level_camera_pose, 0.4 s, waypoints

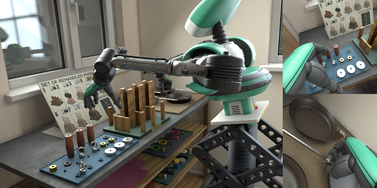R 130 439 1699, 3 100 -1, 54 -1 84, 7, tips 16 32 124, 17 62 125, 6 45 63, -10 42 56, -22 42 51. L -141 257 891, 24 91 35, 83 -1 -55, 96, tips 15 12 123, 21 -106 124, 4 -106 125, -13 -107 122, -28 -104 102. Base. Camera 490, -1 25 97, 100 6 0
R532610675503600499554499584007t500500500i500500500m500500500r500500500l500500500 L465564473524591535583499445096t500500500i500500500m500500500r500500500l500500500 B500500500

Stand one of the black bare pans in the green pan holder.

R532604673501600500551499586000t502528488i503472487l501499501
